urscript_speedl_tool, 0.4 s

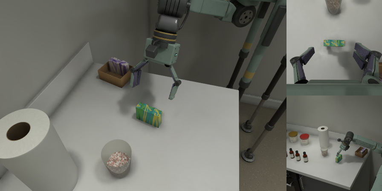R 21 432 435, -20 90 -38, -88 0 47, 110. Camera 548, -1 72 69, 100 2 0

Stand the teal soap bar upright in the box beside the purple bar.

speedl(in_tool([0.002, -0.006, 0.002, 0.01, 0.00, -0.03]), a=5)
rq_move(21)
